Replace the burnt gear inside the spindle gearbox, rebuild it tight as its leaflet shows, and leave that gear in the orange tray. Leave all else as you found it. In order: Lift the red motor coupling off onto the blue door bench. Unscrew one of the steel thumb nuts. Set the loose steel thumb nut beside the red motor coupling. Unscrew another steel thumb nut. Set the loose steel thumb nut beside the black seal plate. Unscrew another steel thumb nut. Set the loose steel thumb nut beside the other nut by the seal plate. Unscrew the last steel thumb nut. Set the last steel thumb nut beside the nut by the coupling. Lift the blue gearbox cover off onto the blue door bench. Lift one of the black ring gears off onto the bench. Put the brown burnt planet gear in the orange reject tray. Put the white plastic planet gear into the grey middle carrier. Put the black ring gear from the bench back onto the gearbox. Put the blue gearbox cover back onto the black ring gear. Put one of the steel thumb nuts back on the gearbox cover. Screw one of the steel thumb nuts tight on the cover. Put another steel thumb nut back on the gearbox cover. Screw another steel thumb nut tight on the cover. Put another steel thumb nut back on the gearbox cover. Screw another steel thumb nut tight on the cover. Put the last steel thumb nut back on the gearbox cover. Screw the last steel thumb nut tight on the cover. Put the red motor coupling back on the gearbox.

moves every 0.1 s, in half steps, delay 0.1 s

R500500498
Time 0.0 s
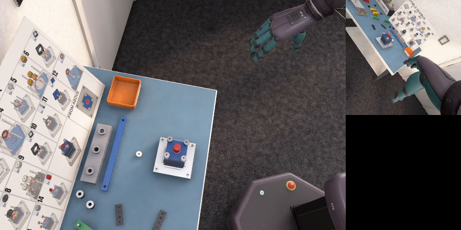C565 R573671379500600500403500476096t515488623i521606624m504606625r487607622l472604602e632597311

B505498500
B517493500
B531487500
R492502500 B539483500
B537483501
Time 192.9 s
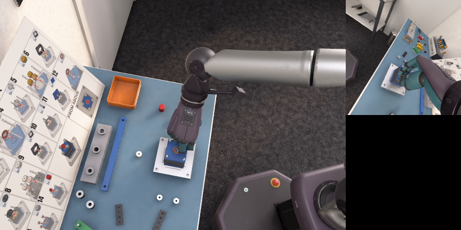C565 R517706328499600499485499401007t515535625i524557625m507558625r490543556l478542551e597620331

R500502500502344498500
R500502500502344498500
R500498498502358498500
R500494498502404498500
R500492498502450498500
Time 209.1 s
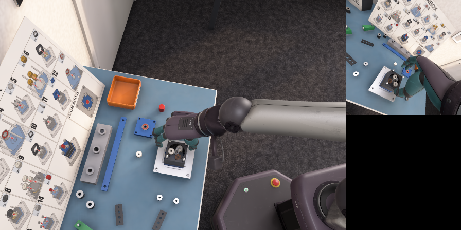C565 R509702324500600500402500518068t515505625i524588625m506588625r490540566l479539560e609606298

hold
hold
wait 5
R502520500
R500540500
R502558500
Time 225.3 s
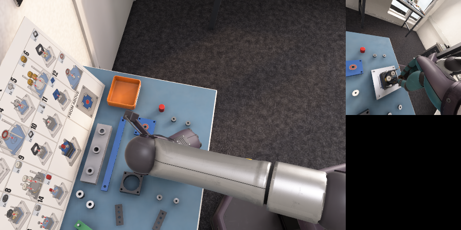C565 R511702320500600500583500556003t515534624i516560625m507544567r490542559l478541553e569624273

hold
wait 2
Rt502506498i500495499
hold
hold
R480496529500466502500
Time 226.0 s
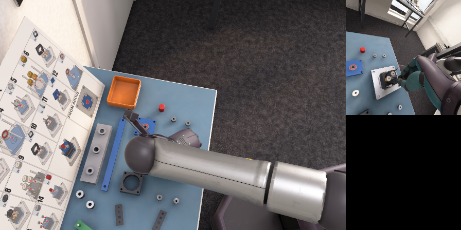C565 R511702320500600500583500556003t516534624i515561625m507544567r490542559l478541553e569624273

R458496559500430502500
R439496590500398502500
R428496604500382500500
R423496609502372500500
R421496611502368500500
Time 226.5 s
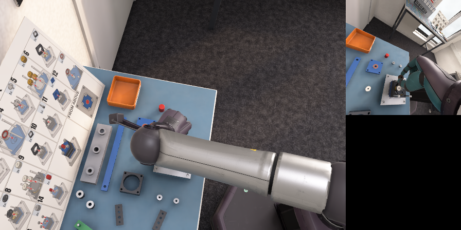C565 R501702334500600499540501592003t516534624i515561625m507544567r490542559l478541553e570622277

R421498611502368502500
R421498611502368502500
R424498607501372504500
R428496604501378504500t500505499i501493498
R431496602501382504500
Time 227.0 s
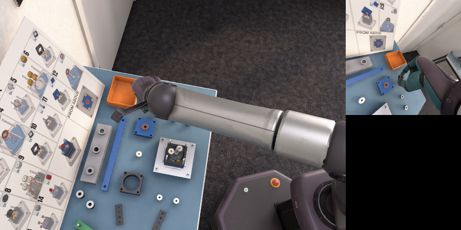C565 R484702355502600498451502587003t516534624i515561625m507544567r490542559l478541553e573619293

R431494601501386504500e516552687
R436506597501394506500
R446536585500408508500
R462564566498430508500
R480580539499458506500
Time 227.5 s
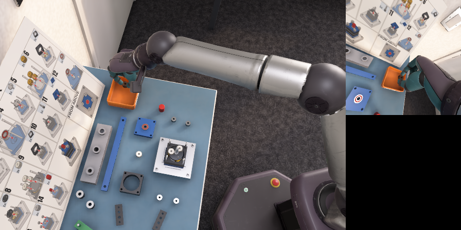C565 R471706374502600500405502531003t516534624i516560625m507544567r490542559l478541553e574630327

R493572517
R499546504
hold
hold
hold
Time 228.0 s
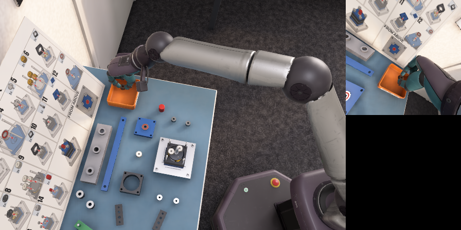C565 R469717377500600500402500518003t516534624i516560625m507544567r490542559l478541553e573640338

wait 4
R503498496
hold
hold
hold
R504516501
R504534503
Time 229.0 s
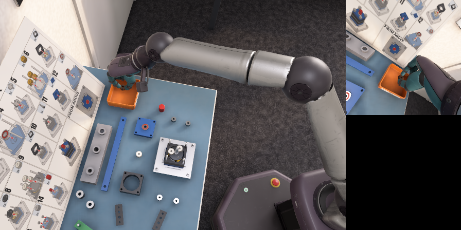C565 R469717377500600500402500518003t516534624i516560625m507544567r490542559l478541553e573640338

R505544503
R504540503
R504534501
R502530498
R502522498
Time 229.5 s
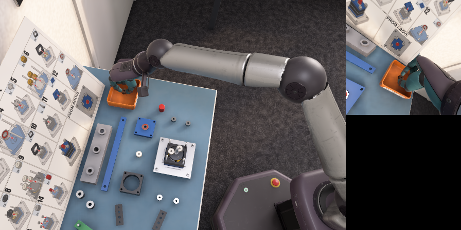C565 R469725378500600500402500518003t516534624i516560625m507544567r490542559l478541553e572643340

R502516498
hold
R502504498t500504499i501496499
Rt500501500i500499500
Rt500499500i500501500
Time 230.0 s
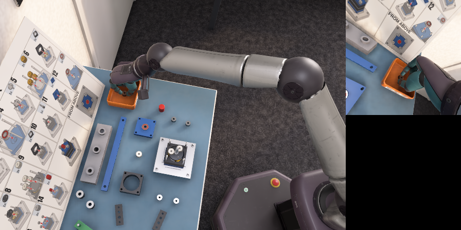C565 R469728378500600500402500518004t516533624i516560625m507544567r490542559l478541553e571644341

Rt500497500i499503500
Rt500497500
hold
Rt500498500m500500502r500500502l500500502
Ri500501500r500498503l500499504
Ri500501500m500500502r500497504
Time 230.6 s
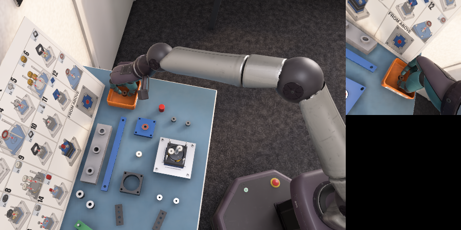C565 R469728378500600500402500518009t516530624i515563625m507544567r490542559l478541554e571644341

Rm500500502r500498503l501499504
Rm500500502r500500502
Rm500500502r500500502
Rm500500502r500500502
Rm500500502r500501502l500500501
Rm500500502
R502482498m500500502
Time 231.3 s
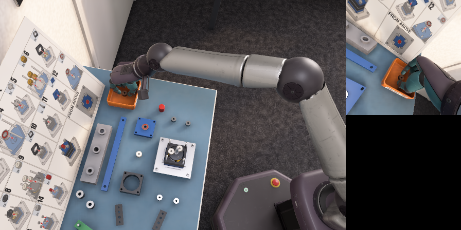C565 R469728378500600500402500518010t516529624i515565625m507543571r490540565l479539559e571644341

R502452498m499500502
R504424491500504500500t500499500i500501500
R509410475500512500500
R515422444500528500500m500500501
R525450403500548500500
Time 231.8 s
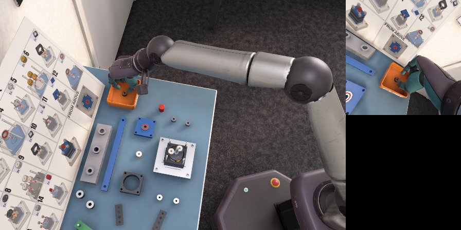C565 R470717376500600500402500522011t515528624i515565625m506543574r490540566l479539560e573639338

R535478374500562498500
R539492363500570500500
R541494363500572500500
R541494363502574500500
R541498363502574500500
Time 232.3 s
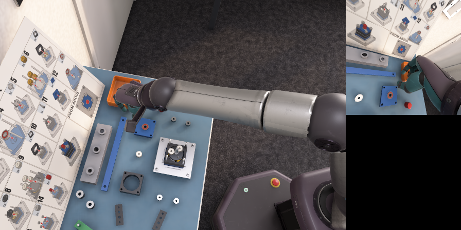C565 R476714350500600499421501561011t515528624i515566625m506543574r490540566l479539560e572623307

R541508367502572500500
R536524383502562500500e492512374
R524548421502542500500
R514562460502522498500
R507548487
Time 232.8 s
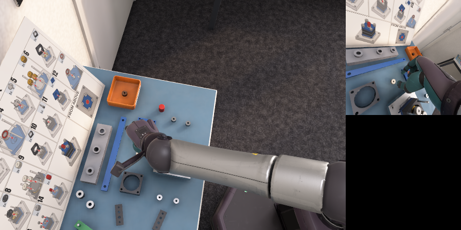C565 R483718327499600500453500588011t515528624i515566625m506543574r490540566l479539560e571622277

R503526496
hold
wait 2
R502500500
hold
R502502502
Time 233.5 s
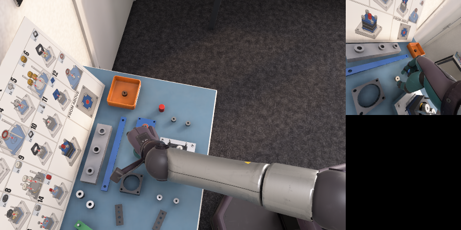C565 R483723326500600500455500589011t515528624i515566625m506543574r490540566l479539560e568624274

hold
hold
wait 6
R502500500
R502510500
R502520500500502500500
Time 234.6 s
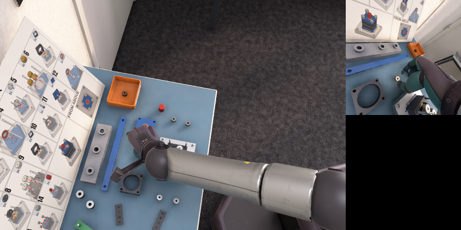C565 R483723327500600500455500589011t515528624i515566625m506543574r490540566l479539560e567625274

R502526500
R500524500
R502520502
R502516502
R502512502
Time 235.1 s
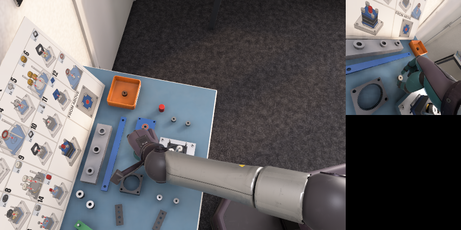C565 R483728326500600500456500590011t515528624i515566625m506543574r490540566l479539560e565627274

R502506500
hold
Rt500505500i500495500
hold
Ri500495500
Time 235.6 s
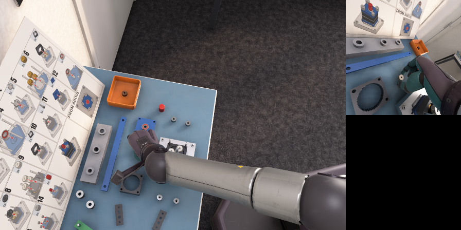C565 R483729327500600500456500590008t515530624i515564626m506543574r490540566l479539560e564627273

Rt500504500i501494500
Rt500502499i501497499
Rt500505498i501494498m500500498r500500498l500500498
Rt500506498m500500497r500500497l501500497
Rt500507498i500494498
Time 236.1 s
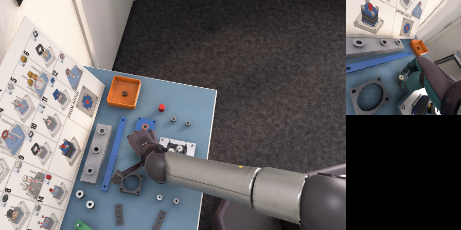C565 R483729327500600500456500590004t515532624i516560625m506543573r490540565l478539559e564627273

Rm500500497r500500497l501500497
Rm500500497r500500497
Rt501506499m500500497l500500498
hold
Rm500500497r500501498l500501499
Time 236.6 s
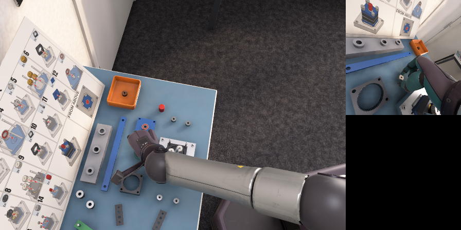C565 R483729327500600500456500590004t515533624i516560625m506544569r490540561l479539555e564627273

R502480500
R502448500
R502410502
R502382502
R510374500500512500500
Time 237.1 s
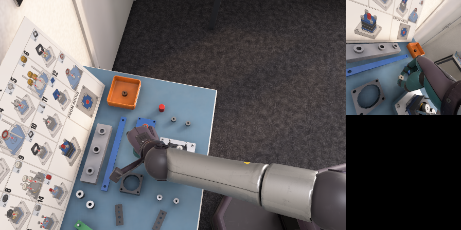C565 R483720327500600500456500590004t516533624i516560625m506544567r490541559l479540554e567625274

R525380495498534500500
R545406489498562500500
R562442486500588500500
R575474482500606500500e487516463
R581492481500616498500
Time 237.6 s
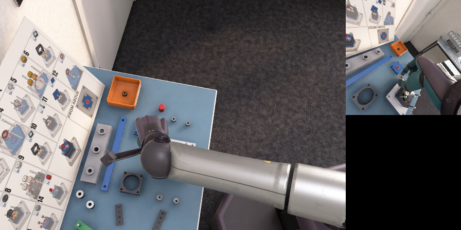C565 R490701325499600499490501599004t516533624i516560625m506544567r490541559l479540554e575619272

R583498482500620498500
R585500480500620498500
R579506481500614498500
R569514483500600498500
R551518490500574498500
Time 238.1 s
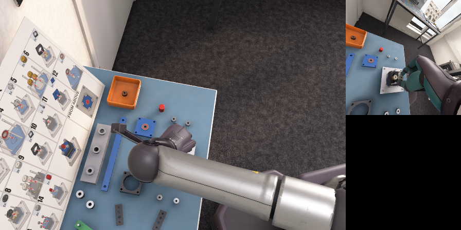C565 R506701321499600500566501575004t516533624i516560625m506544567r490541559l479540554e570624267

R531514496498544498500
R516508499
hold
hold
hold
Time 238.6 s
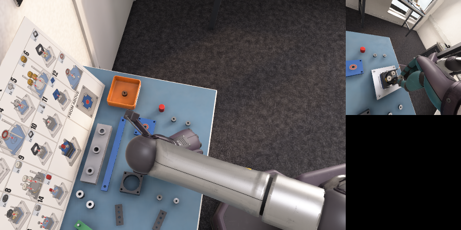C565 R511703320500600500583500556004t516533624i516560625m506544567r490541559l479540554e567627267

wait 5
R502512500
R502526500
R502538500
R502540500
R502532500
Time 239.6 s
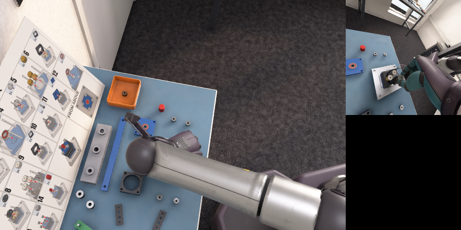C565 R511706320500600499583500556004t516533624i516560625m506544567r490541559l479540554e566628267

R502522500
R502514500
R502512500
R502510502
R502510502
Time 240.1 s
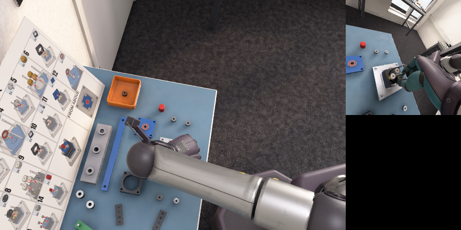C565 R511711319500600500583500556004t516533624i516560625m506544567r490541559l479540554e565629266

hold
hold
hold
hold
R502502500t500507498i501495499r500501499l500500499
R500504500
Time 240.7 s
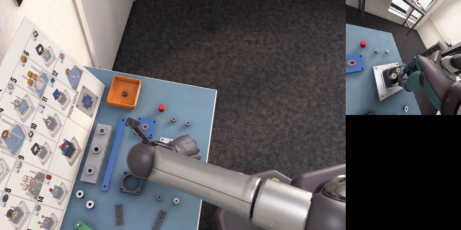C565 R511713320500600500583500556004t516533624i516560625m506544567r490541559l479540554e564630266

hold
R502502500t500505499i501495499
Rt500501500i500498500
R502500502t500498500i500501500
Rt500496500i499503500
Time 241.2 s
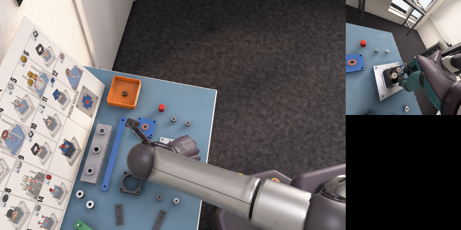C565 R511714320500600500583500556005t516533624i516561626m506544566r490542558l478540553e564630266

hold
R502500500
hold
hold
hold
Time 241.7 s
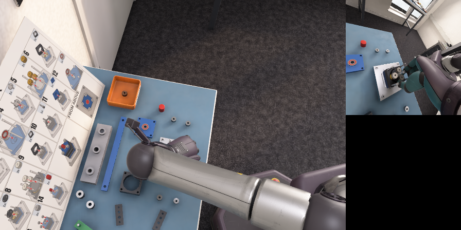C565 R511714320500600500583500556009t515529624i515563626m506544566r490542558l478540553e564630266

hold
R502488500
R502476500
R502464502i500501499m500500501r500499501l500500501
R502462502m500500502r500499504l501499502
R502462502m500501504l501498503
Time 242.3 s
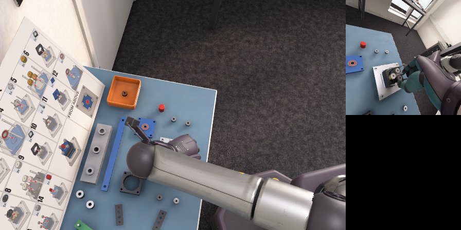C565 R511711320500600499583501556009t515529624i515564626m506544567r490541559l478540553e565629266

R502462500m500501504r500500504l501498503
R502458500r500500504
R502458500m500500502r500500502l500500502
R502468500m500500502r500500502
hold
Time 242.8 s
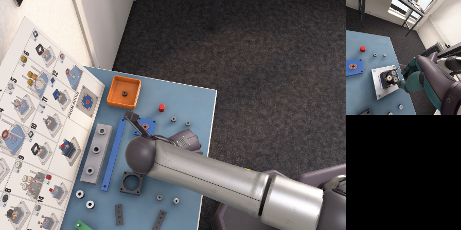C565 R511703320500600500583501556010t515529624i515565625m506544571r490540565l479538557e567627267

Rm500500502l500500501
hold
Rl500501501
Rm500499501
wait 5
Rt499499500i500501500
Rt499492502i500511503m499501510
Rt499477502i502524502m498512532
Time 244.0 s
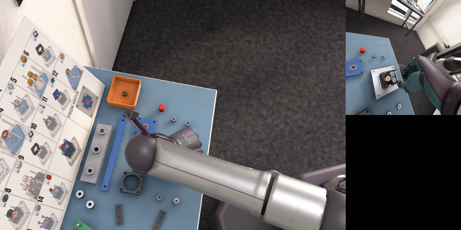C565 R511701320500600500583500556010t515529624i515565625m507543574r490541565l479539559e568626267

Rt500466500i506534500m498539547
Rt501467497i506529497m499553540
Ri507518496m502548519
Rm502530503
Rm502514499
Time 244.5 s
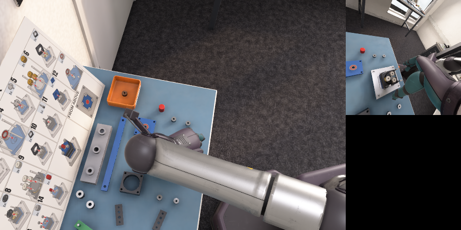C565 R511701320500600500583500556091t515491624i522603625m505592626r490541565l479539559e568626267

hold
R493498496502480500500t500510501i500492500m500487500
R474498489502442500500t500511501i500491499m500487500
R455498479500404500500t500514500i500491499m500488500
R444500473500380500500t500505500i500498499m500495500
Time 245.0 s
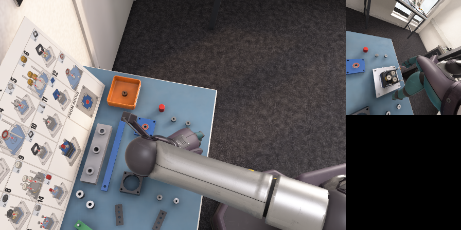C565 R509700319500600500576500565084t515496624i524594626m506595625r490541565l479539559e569625266

R440498472500370500500t499506500i500496500m500496500
R439498469502368500500t500505500i500495500
R439498469502366500500t500503500i500497500
R439498469502366500500t500501500
R439498469500366502500
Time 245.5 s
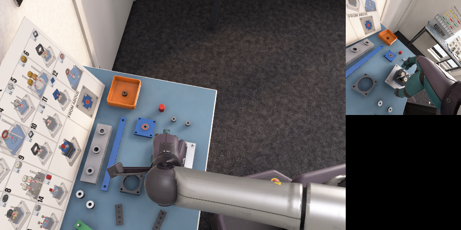C565 R497701313501600500499500600068t515506624i524588625m506589625r490541565l479539559e581617266

R439498469500368502500
R440500472500370502500
R442506474500376502500
R447516477499388504500
R458548486499412504500
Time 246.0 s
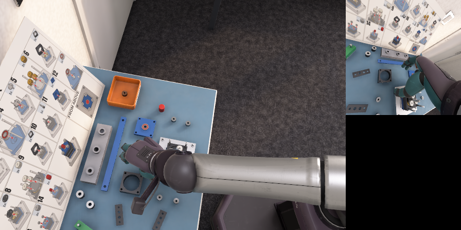C565 R485701307502600500419502559068t515505624i524588625m506589625r490541565l479539559e587612279

R471582490499438504500
R484602497499466504500
R494596499
R500566500
R504534501500498502500
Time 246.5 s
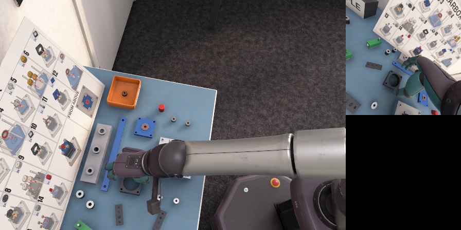C565 R478716304501600501402501519068t515505624i524588625m506589625r490541565l479539559e579616292

hold
hold
hold
hold
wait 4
R502510500
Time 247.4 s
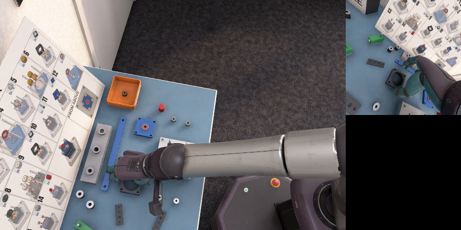C565 R478721304500600500402500518068t515505624i524588625m506589625r490541565l479539559e577617292

R502522500
R502534500498500500500
R502536500
R502532500
R502524500
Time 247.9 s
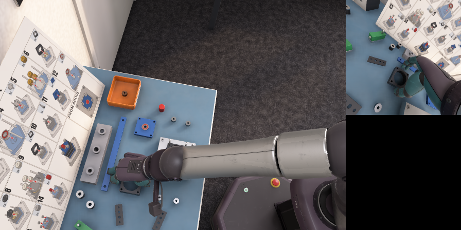C565 R478726304500600500402500518068t515505624i524588625m506589625r490541565l479539559e575618293

hold
hold
hold
Rt500505500i500494500m500495500
hold
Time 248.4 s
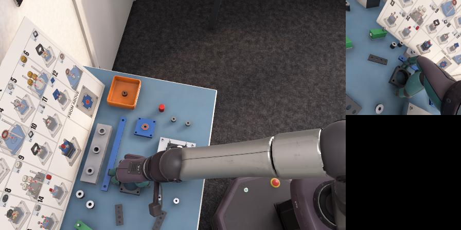C565 R478729304500600500402500518068t515505624i524588625m506589625r490541565l479539559e573619293

Rt500505500i500494500m500495500
Rt500505500i500495500m500495500
Rt500505500i500495500m500495500
Ri500495500m500495500
Rt500499500i500500501m500495500
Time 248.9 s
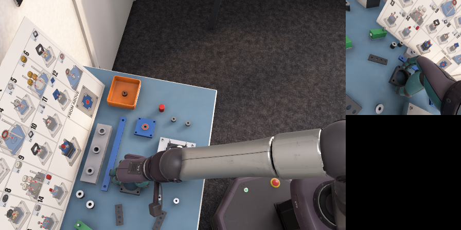C565 R478729304500600500402500518053t515512624i524580625m506580625r490541565l479539559e573619293

Rt500502500i500499500m500499500
Rt500507500i500497500m500498500r500500499l500500499
R502500500t501513499i499494499m500496499r500500497l501500497
hold
Rt501513499i499493499m500494499r500500497
Rr499500497l500500498
Rl500500498
Rr500500497l500500498
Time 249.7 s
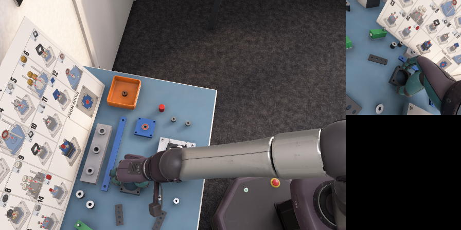C565 R478729304500600500402500518051t515513624i524579625m506579625r490540562l479539556e573620293

Rr500501497l500501498
hold
R502480500r500501498l500501498
R502444500
R500404500r500501498l500501498
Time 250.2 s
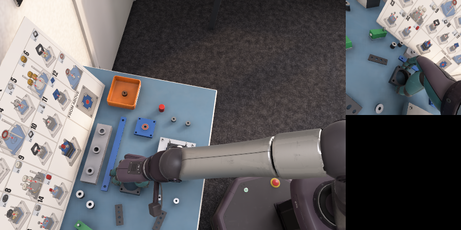C565 R479728304501600500402501518051t515513625i524579625m506579625r490541558l478541553e573619293

R502370500
R516368509
R540382524
R571416545
R598450560
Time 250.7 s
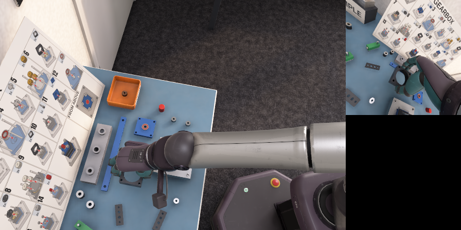C565 R482704306500600500402500519051t515513625i524579625m506579625r490542556l478542551e585613293

R615478570
R620492573
R610500565
R590508552
R562510535
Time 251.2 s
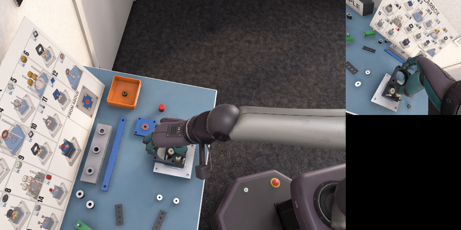C565 R504701320500600500402500519051t515513625i524579625m506579625r490542556l478542551e604607295

R535508519
hold
hold
hold
hold
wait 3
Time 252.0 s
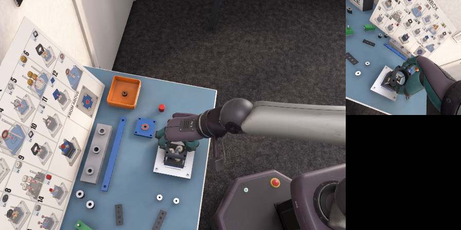C565 R510702323500600500402500518051t515513625i524579625m506579625r490542556l478542551e609606295

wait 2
R504502501t500512499r499501499
R504506501
R504510501500498500500
R502512500
R502512500
R502510500
